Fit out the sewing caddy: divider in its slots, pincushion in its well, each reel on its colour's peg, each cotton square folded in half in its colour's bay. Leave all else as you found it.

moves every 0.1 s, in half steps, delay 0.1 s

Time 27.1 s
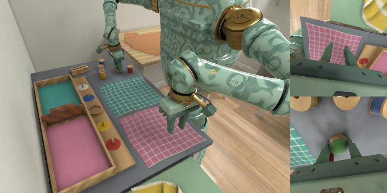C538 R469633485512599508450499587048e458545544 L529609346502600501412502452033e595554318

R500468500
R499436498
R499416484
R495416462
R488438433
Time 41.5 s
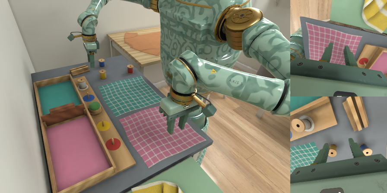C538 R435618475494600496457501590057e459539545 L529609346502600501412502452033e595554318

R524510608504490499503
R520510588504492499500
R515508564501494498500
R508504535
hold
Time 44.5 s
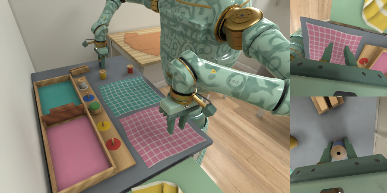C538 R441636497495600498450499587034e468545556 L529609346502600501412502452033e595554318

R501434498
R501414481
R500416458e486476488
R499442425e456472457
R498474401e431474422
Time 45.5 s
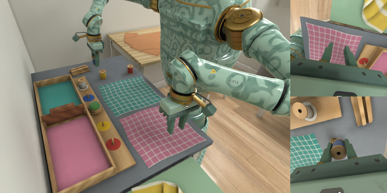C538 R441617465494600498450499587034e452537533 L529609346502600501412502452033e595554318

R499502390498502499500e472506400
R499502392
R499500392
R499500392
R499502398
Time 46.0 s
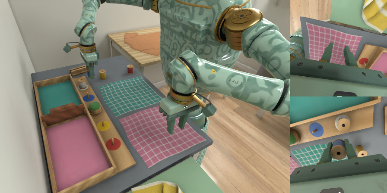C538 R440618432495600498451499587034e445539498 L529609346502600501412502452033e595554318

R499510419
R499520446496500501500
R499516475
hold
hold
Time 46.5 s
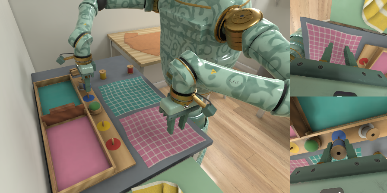C538 R439621417495600497451500587034e446542486 L529609346502600501412502452033e595554318

hold
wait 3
R498500501
hold
hold
hold
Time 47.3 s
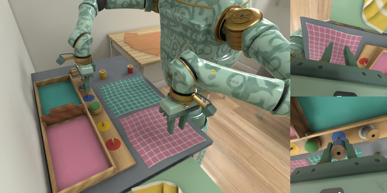C538 R439621417494600497451500587034e446543486 L529609346502600501412502452033e595554318

R500512500500498500500
R499526498
R499530498
R500524500
R500522500
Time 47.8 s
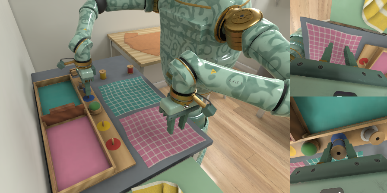C538 R439627417495600497450500586034e447546485 L529609346502600501412502452033e595554318

R502526499
R502532499
R501530502
R501518502
hold
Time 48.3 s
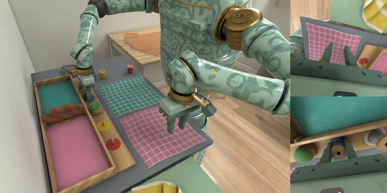C538 R439634417495600497450500586034e447550484 L529609346502600501412502452033e595554318

R500500500
hold
R500500500500500500516
hold
hold
hold
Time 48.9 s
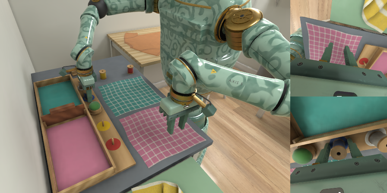C538 R439634417495600497450500586050e447550484 L529609346502600501412502452033e595554318

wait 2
R500470500
R501442504
R503424512
R506422525500500500503
R510448555
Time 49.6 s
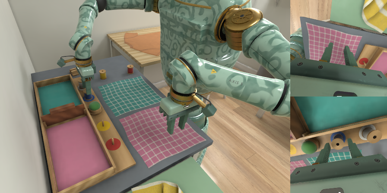C538 R439621418494600496450500586052e446544486 L529609346502600501412502452033e595554318

R514480583
R515500598
R515508598502500499504
R516512597
R516512597
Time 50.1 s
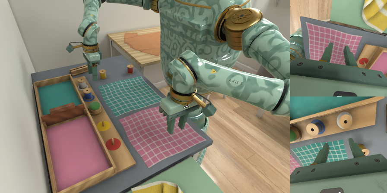C538 R443618440494600497450500586057e445538507 L529609346502600501412502452033e595554318

R516510595
R514510590502500499503
R512508576
R510506555
R506502527
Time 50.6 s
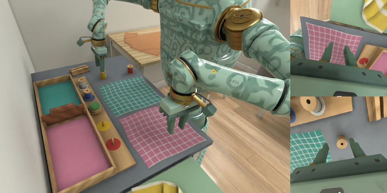C538 R447620464495600497450500586060e452539532 L529609346502600501413502452033e595554318

R503502510
hold
hold
R502522499500502500497
R504546499500502500495
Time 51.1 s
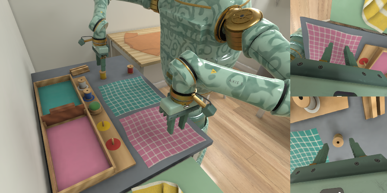C538 R447621465495600497450500586060e452539533 L529609346502600501412502452033e595554318

R504556499
R504554499
R504544499
R502534501
R501518502
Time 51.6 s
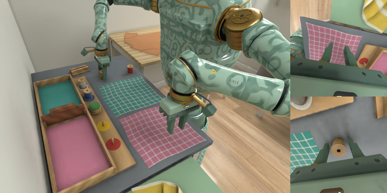C538 R448635465495600497450500587055e450546530 L529609346502600501412502452033e595554318

hold
hold
R500500500500500500460
R500500500500500500460
R500500500500500500460
R500500500500500500490
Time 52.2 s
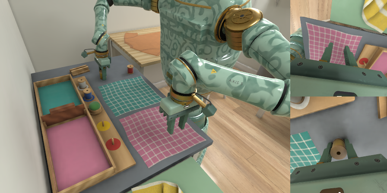C538 R448636465495600497450500587035e450547529 L529609346502600501412502452033e595554318

R500500500500500500490
R500498500500500500490
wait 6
R502500499
hold
hold
hold
R502466499
R501432498
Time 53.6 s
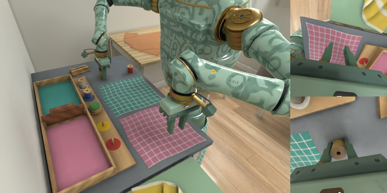C538 R448633465495600497450500587035e451545530 L529609346502600501412502452033e595554318

R504416480
R510416457
R516444426
R519476403
R520494392
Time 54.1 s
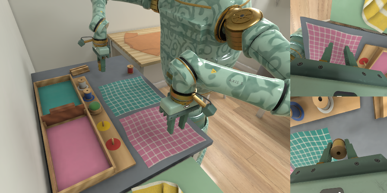C538 R451617453495600497450500587035e449538524 L529609346502600501413502452033e595554318

R520500392
R520500392
R520502392
R521502389
R521502389
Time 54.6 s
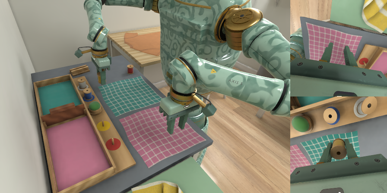C538 R456617421495600498450499587035e446540489 L529609346502600501412502452033e595554318

R520502392
R519502394
R521502394
R520502392
R518502392
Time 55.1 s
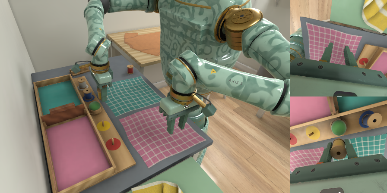C538 R461618395495600498450499587035e453542466 L529609346502600501412502452033e595554318

R518504399498498501500
R514514421
R509520447
R503516474
R498506492
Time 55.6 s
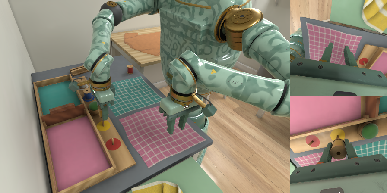C538 R465621374495600498450499586035e468547445 L529609346502600501412502452033e595554318

hold
hold
hold
hold
R496514499500502500500
R491526498498502501500
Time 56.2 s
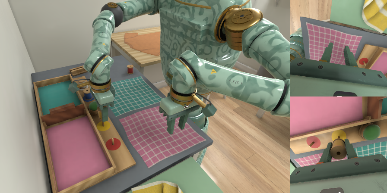C538 R464623373494600498450499587035e470549444 L529609346502600501412502452033e595554318

R494526500
R496522501
R500522500
R502526499
R502530499
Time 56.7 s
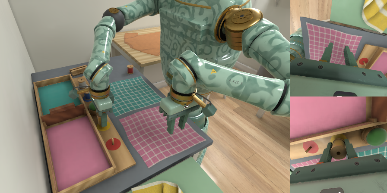C538 R463629373494600497450500587035e471553444 L529609346502600501412502452033e595554318

R501530502
R501518502
hold
hold
R500500500500500500515
hold
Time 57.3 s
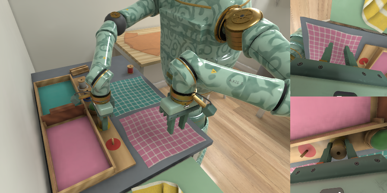C538 R463634373494600497450500587035e472556443 L529609346502600501412502452033e595554318

hold
hold
hold
hold
R501466502
R501432504500502500500
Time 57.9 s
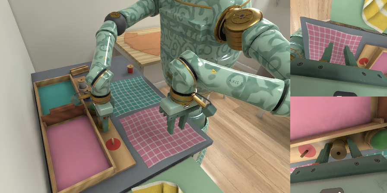C538 R463634373494600497450499587050e472556443 L529609346502600501412502452033e595554318

R502416514500506500500
R505426530502512501500e467452529
R505452546504524505500
R508480556504534507500
R511494566504538507500
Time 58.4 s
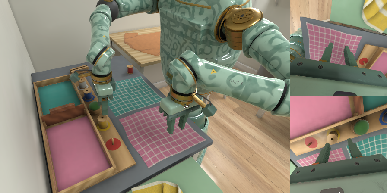C538 R464617380491600499462498593050e464544449 L529609346502600501412502452033e595554318

R510500568506538507503
R511502572507538508500
R511502572507538508500
R511502572505538509500
R511502572504538507500
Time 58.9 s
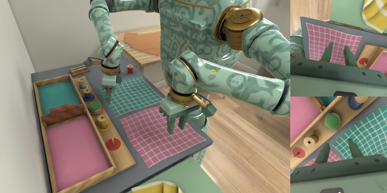C538 R467617399485599507497492600053e457540459 L529609346502600501412502452033e595554318

R513502571506538507500
R513502571506538507500e484504532
R512502569507538508500
R513502571507538508503
R513502571504536507500
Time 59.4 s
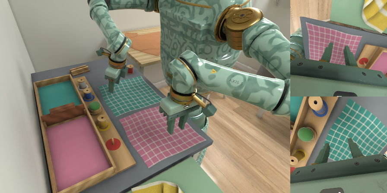C538 R470617418482597517533489594054e452540469 L529609346502600501412502452033e595554318

R512502569504536507500
R513502571507538508500
R513502571507538508500
R513502571504538507500
R514502569504538507500
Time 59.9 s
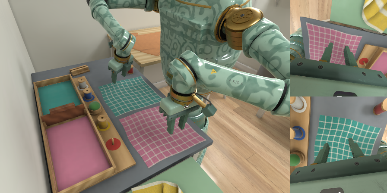C538 R474618439483595528567490574056e448541481 L529609346502600501412502452033e595554318

R515502571506538507500
R515502571506536507500
R515502571505538509500e491520548
R515502571505538509503
R515502571505538509500
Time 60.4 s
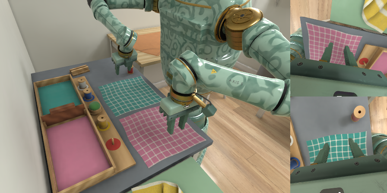C538 R478619458488592537589494545059e445545493 L529609346502600501412502452033e595554318

R514502569506536507500
R514502569506536507500
R515502571504536507500
R516502566504536507500
R514502561504532507500
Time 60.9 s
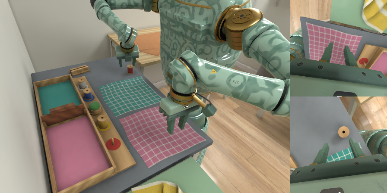C538 R482619476496590543599499512059e446548510 L529609346502600501412502452033e595554318

R509502545504524505500
R507500529503516503500
R504500513502508501500
hold
hold
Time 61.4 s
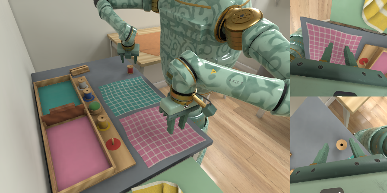C538 R484620483499589545600501499059e447550516 L529609346502600501412502452033e595554318

R500498500
R501502502
R507520504
R512540507501498502496
R510550505
R504552501
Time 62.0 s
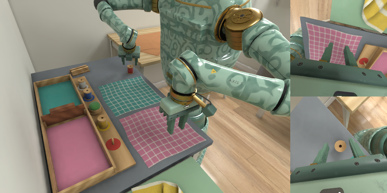C538 R485625484498589545600502500055e447554515 L529609346502600501412502452033e595554318

R502546499
R500532500
R500516500498500501500
R500504500
hold
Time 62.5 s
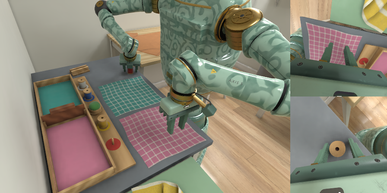C538 R485634484498589545600502500055e448559514 L529609346502600501412502452033e595554318

R501500502500500500460
R500500500500500500460
R502500499500500500460
hold
hold
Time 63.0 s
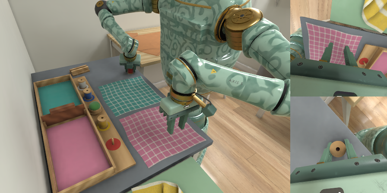C538 R485634484498589545600502500034e448559514 L529609346502600501412502452033e595554318

hold
R501468502
R499434498
R497418484500496500500
R498422471502490499500
R496444457502478499500
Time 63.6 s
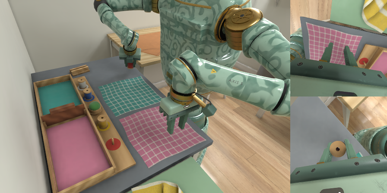C538 R485621482497590544600502502034e446549512 L529609346502600501412502452033e595554318

R495472449502468499500
R493488442500464500500
R491496436500464500500
R493498433500464500500
R495500433500462500500e509490426
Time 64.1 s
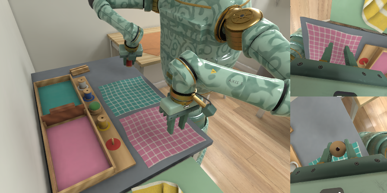C538 R483616469485589543596502529034e445545495 L529609346502600501412502452033e595554318

R492500431500462500500
R492500431500462500500
R492500431498464501500
R494500431498462501500
R494498431500462500500
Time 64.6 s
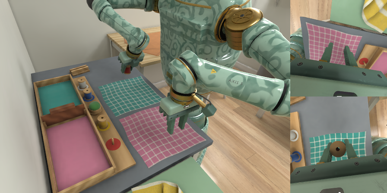C538 R481616450471589536580502560034e449541476 L529609346502600501412502452033e595554318

R494498431500464500500
R494500431500464500500
R494500431500464500500
R494500431500462500500
R493500429498462499500e517496472
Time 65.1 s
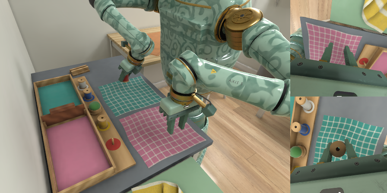C538 R479616431460588525555501583034e455536463 L529609346502600501412502452033e595554318

R494500431498464499500e517498474
R494500431500462500500e522496468
R494498431501462502500e521496471
R495498428500462500500
R495498428500462500500
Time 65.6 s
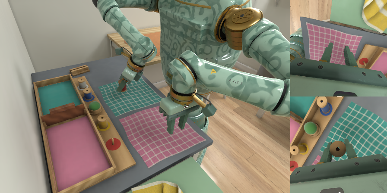C538 R477616410454588509519500598034e462534453 L529609346502600501412502452033e595554318

R496500430500464500500
R496500430498464501500
R496500430498462499500
R496500430499462498500
R498500432500462500500
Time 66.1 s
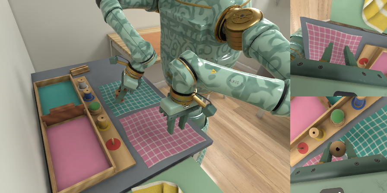C538 R476616391454588493484500599034e467535447 L529609346502600501412502452033e595554318

R498500430500462500500
R498500430500462500500
R498498432498464501500
R498498432498464501500
R498500430499462498500
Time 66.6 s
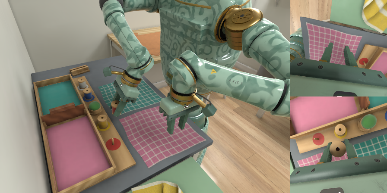C538 R475617371458588478451499587034e471538442 L529609346502600501412502452033e595554318

R498500432499462498500
R498500432500462500500
R500502435498464501500
R500512450498474499500
R500520466499484498500
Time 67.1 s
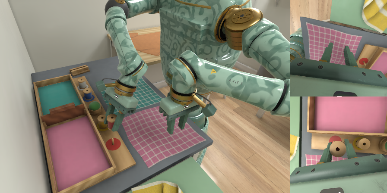C538 R474617355467588467427498568034e476543438 L529609346502600501412502452033e595554318

R500514485500492500500
R501504496
hold
hold
R502514499499500498500
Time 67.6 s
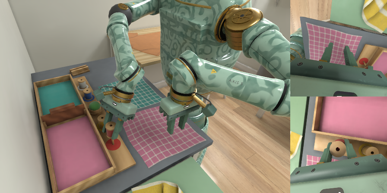C538 R474620350470588464422499562034e479547436 L529609346502600501412502452033e595554318

R504528499
R504528499499500498500
R502522499
R500522500
R501526502
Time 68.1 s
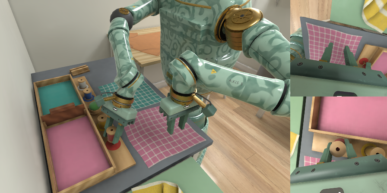C538 R475626349471589464422500562034e481552436 L529609346502600501412502452033e595554318

R500530500
R500530500e509532502
R501518502
R501506502500500500500
hold
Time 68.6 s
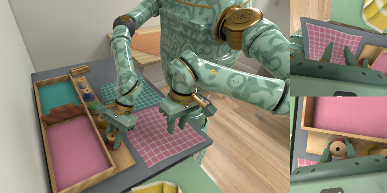C538 R475633349471589464421500562034e482558436 L529609346502600501412502452033e595554318

hold
R501500502500500500516
R501498502
hold
hold
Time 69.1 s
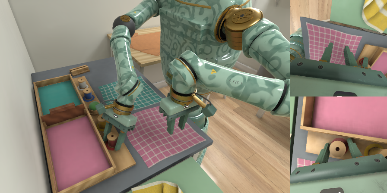C538 R475632350471589464421500562050e482557436 L529609346502600501412502452033e595554318

hold
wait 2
R500468500 L511518507498500501500
R502436501499500498500 L519534513499500502500
R507422508499504498500 L521538515499500502500
R511428516499508498500 L518534511499500502500
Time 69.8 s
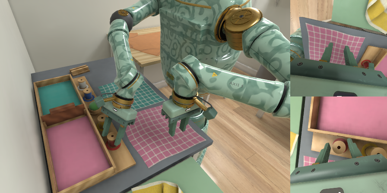C538 R475622350472589464422501563050e478550437 L532614348501600500412501452033e597555319

R512452519498520494500 L511520507
R515478521499530490497
R515492523499534490500
R518496526499534490497
R519500528501536489500
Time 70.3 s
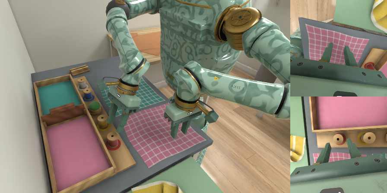C538 R478615355470590469438506578046e476544438 L533617349500600500412500452033e598555319

R519500530501536489500 L501500502
R521502529499534490500
R521502529499534490500
R521500529501536489500e497504503
R521500529501536489497e495508504
